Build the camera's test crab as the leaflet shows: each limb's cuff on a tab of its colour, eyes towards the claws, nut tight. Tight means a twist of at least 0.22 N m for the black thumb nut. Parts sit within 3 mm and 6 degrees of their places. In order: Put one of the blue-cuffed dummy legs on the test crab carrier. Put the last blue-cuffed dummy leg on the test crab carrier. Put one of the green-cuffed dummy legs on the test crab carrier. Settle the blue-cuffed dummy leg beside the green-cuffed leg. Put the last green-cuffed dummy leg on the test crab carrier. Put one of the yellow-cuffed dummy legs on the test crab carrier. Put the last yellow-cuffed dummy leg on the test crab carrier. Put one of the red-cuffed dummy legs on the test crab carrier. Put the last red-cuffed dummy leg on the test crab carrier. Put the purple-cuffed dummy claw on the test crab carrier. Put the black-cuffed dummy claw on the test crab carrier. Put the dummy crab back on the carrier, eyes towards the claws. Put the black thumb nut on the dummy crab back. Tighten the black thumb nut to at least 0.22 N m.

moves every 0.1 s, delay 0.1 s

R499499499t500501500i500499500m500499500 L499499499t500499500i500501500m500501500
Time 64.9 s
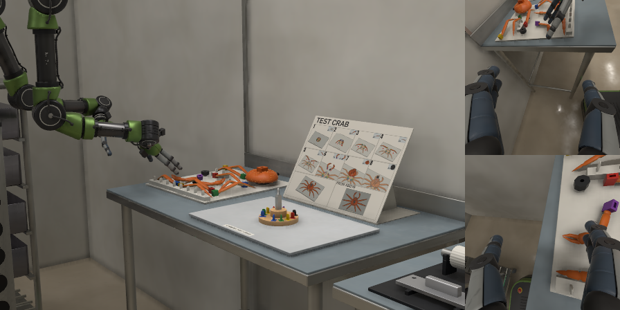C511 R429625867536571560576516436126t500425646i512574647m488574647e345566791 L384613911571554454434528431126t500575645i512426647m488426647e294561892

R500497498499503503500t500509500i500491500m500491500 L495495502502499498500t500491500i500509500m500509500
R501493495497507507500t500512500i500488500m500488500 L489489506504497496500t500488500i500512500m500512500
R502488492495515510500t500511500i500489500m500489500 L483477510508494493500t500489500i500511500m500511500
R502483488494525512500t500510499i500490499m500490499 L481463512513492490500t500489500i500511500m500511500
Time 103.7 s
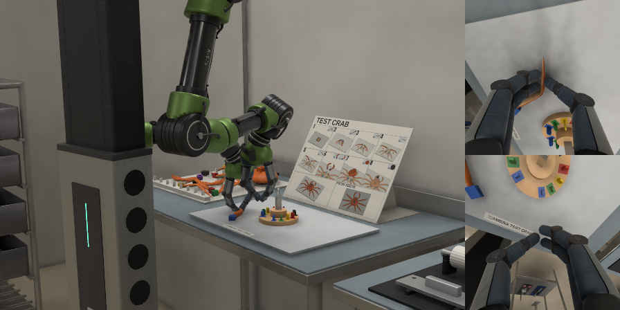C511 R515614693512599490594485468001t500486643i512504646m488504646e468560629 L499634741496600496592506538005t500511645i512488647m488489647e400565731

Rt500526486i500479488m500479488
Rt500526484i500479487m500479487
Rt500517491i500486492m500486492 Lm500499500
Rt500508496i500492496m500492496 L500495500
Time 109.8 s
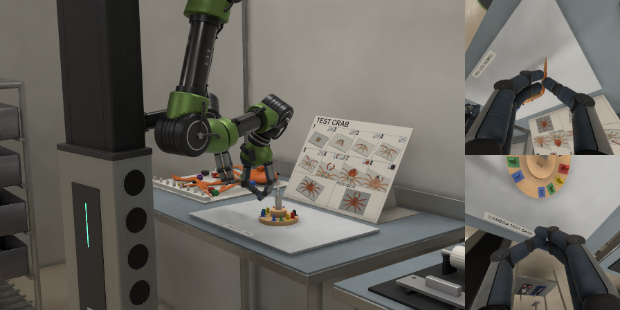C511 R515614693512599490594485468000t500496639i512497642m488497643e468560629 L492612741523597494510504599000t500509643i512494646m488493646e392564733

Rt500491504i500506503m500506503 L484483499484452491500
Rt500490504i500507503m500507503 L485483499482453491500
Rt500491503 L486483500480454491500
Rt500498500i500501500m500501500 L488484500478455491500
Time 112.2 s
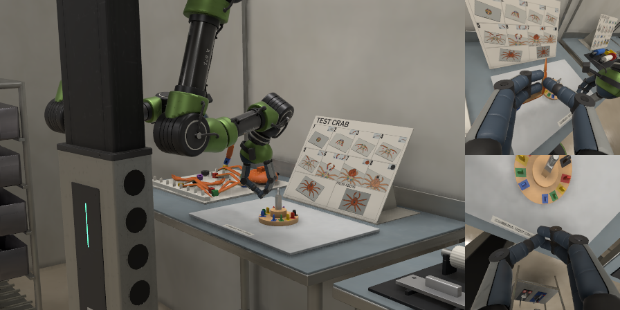C511 R515612696511599499595489470000t500492640i512504644m488504644e467560629 L497579744590543494507473404000t500509643i512494646m488493646e383557704

R500464540534490500500i500509501m500509501 L531494511453483490500
R503457542537491498500 L533500513453484490500t500474485
R504452541538491496500i500500499m500500499 L534504514453486490500
R506449538537493494500t500501501i500499500m500499500 L531509513456488491500
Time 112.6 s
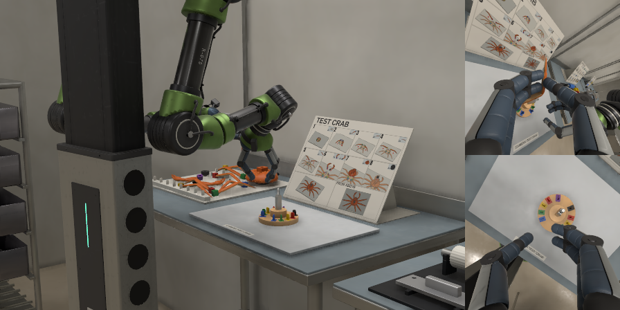C511 R515601710508593536598500478029t500476645i512522647m488522647e463559630 L507576747596529494518426435000t500509643i512494646m488493646e384559709

R507448535535494493500 L527512512459491492500
R507453531532495492500t500501500 L520513510467493493500
R507459527527496493500t500501500i500499500m500499500 L515511507474495495500
R506474525520498494500 L509508504484497497500
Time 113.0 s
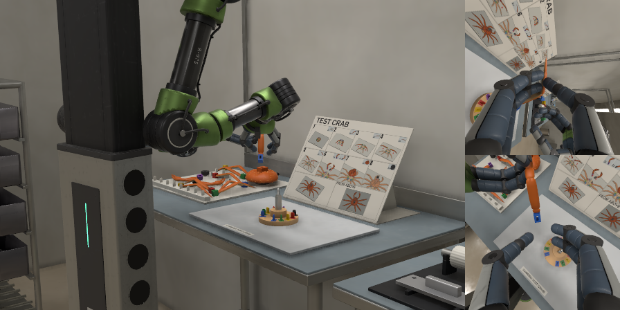C511 R517584723510570570599500486027t500477646i512522647m488522647e460559632 L516579752599516494514403480000t500509643i512494646m488493646e388562718

R505488523513499496500 L504504502492498498500
R502498517
hold
L500499499
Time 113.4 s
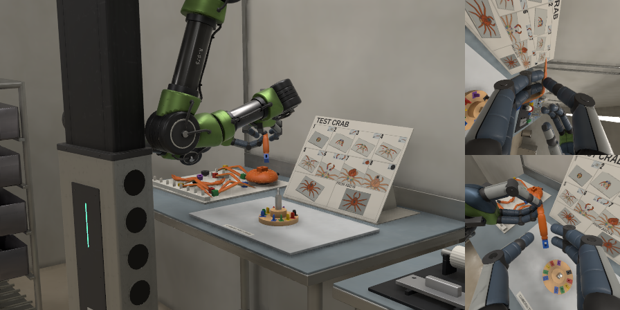C511 R519577731512556582599497488026t500478646i512521647m488521647e462559633 L519581753599512495512401494000t500509643i512494646m488493646e389563720

R500500500
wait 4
R500500499
hold
R500500499
R500500499 Lt500475486i500525485m500526484
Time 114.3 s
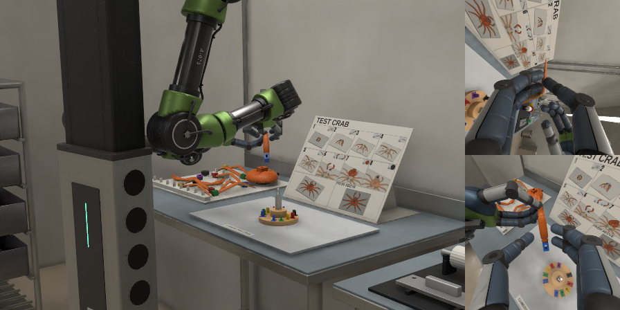C511 R519577732512555583599497488026t500478646i512521647m488521647e462559633 L519581753599512495512401494000t500509643i512494646m488493646e389562720

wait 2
R501504507500499499500
R501508514499499498500
R502512521499498498500
R502514523499498498500
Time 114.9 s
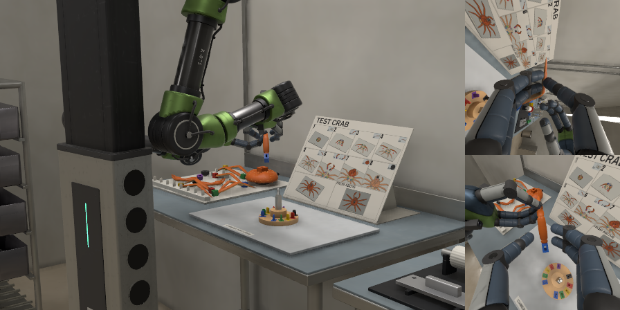C511 R520579734512555583599496489026t500478646i512521647m488521647e464560633 L519581753599512495512401494000t500509643i512494646m488493646e389562720

R503514522
R502512518
R501508512
hold
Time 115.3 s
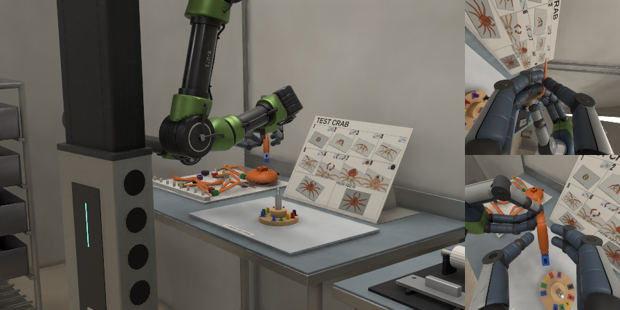C511 R521583741511556582599494490026t500478646i512521647m488521647e470562635 L519581753599512495512401494000t500509643i512494646m488493646e389562720

hold
Rt500504500i500494500m500494500
Rt500505500
Rt500505500i500494500m500494500
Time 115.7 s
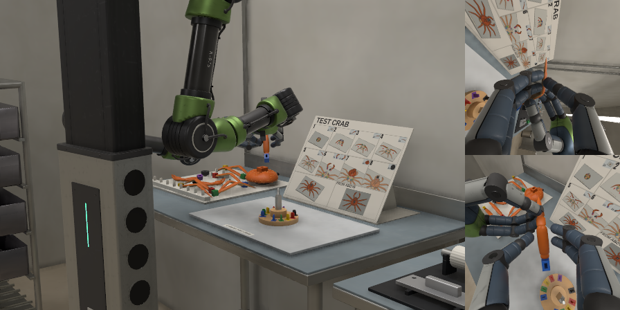C511 R521584743511556582599494490024t500479646i512520647m488520647e471562635 L519581753599512495512401494000t500509643i512494646m488493646e389562720

Rt500505500i500493499m500493499
Rt500505500i500494499m500494499
Rt500503500i500497500m500499500
Rt500512494i500490496m500490496
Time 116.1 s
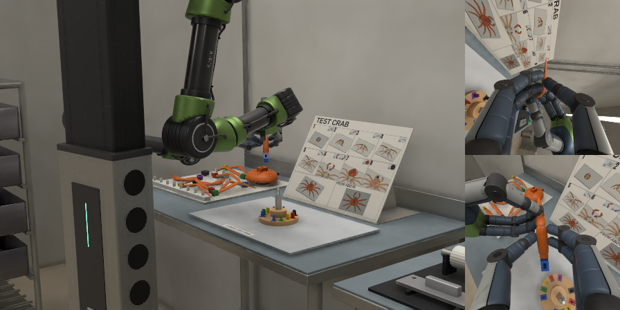C511 R521584743511556582599494490013t500484646i512514647m488514647e471562635 L519581753599512495512401494000t500509643i512494646m488494646e389562720

Rt500524487i500481491m500480491
Rt500532480i500473486m500473486
Rt500530482
Ri500473486m500473486
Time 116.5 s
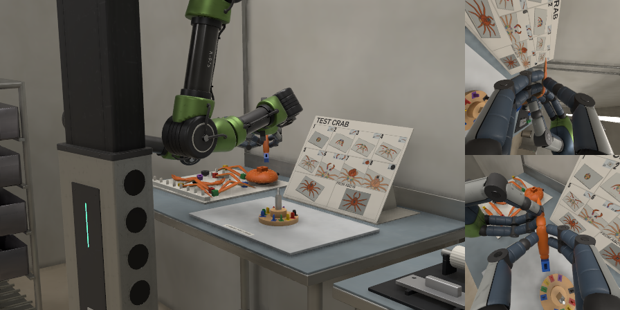C511 R521584743511556582599494490009t500487644i512513647m488513647e471562635 L519581753599512495512401494000t500509643i512494646m488494646e389562720

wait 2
Lt500487494i500513493m500514493
Lt500499500i500501500m500501500
Lt500501500i500499500m500499500
Lt500502500i500497500m500497500
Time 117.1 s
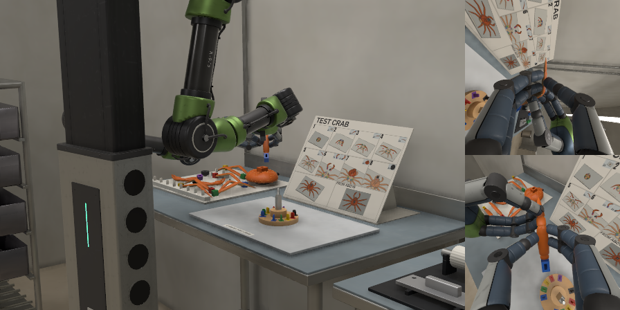C511 R521584743511556582599494490009t500487644i512513647m488513647e471562635 L519581753599512495512401494000t500510644i512493646m488493646e389562720

Lt500503499i500497499m500497499
Lt500509500i500490500m500489500
Lt500515501i500486500m500486500
Lt500511502i500488501m500488501
